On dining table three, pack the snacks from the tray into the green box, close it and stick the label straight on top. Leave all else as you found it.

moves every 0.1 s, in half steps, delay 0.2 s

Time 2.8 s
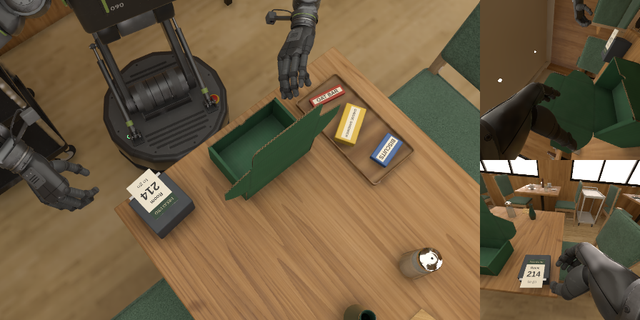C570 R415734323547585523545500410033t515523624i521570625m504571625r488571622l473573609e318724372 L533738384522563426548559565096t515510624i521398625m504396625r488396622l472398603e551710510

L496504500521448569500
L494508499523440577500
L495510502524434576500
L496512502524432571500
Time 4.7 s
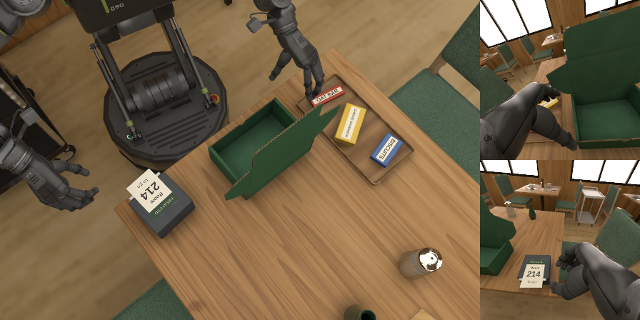C570 R415734323547585523545500410033t515523624i521570625m504571625r488571622l473573609e318724372 L531745389488592463418512556096t515510624i521398625m504396625r488396622l472398603e556702490

hold
hold
B502501504
B509504517
B518509535
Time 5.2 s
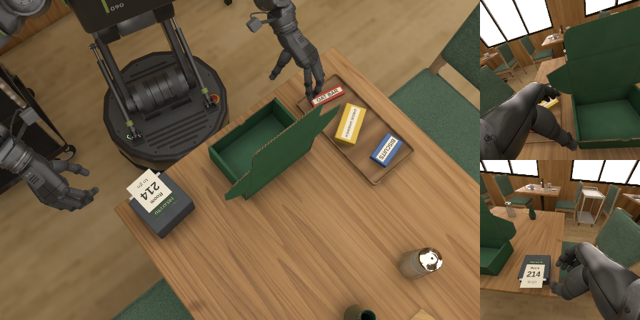C570 R415734323547585524545500411033t515523624i521570625m504571625r488571622l473573609e319724371 L531745390488592463418512556096t515510624i521398625m504396625r488396622l472398603e556702490

B526514551
B530517559
B530516557
B524512546
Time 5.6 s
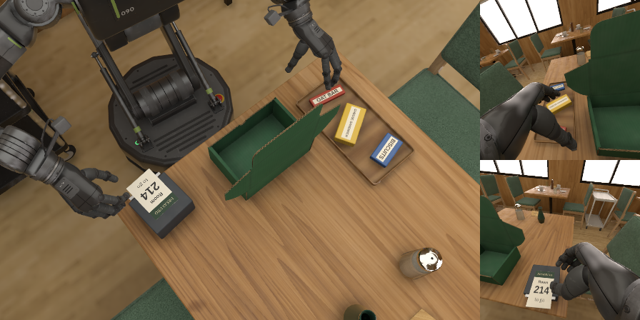C570 R442734318544585529556500417033t515523624i521570625m504571625r488571622l473573609e340724353 L548745398493592462411512545096t515510624i521398625m504396625r488396622l472398603e560702502

B515507529
hold
hold
hold
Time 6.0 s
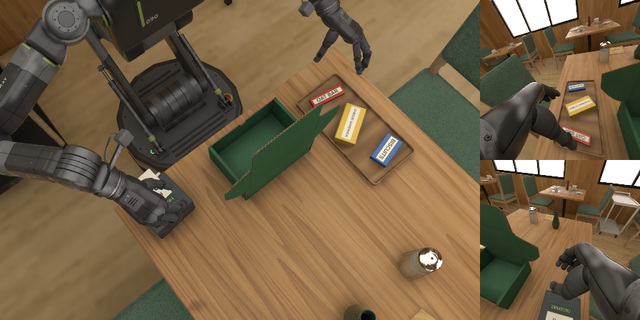C570 R463734316541585533563500423033t515523624i521570625m504571625r488571622l473573609e357723342 L561745406496592461408512536096t515510624i521398625m504396625r487396622l472398603e563702510

hold
hold
hold
hold
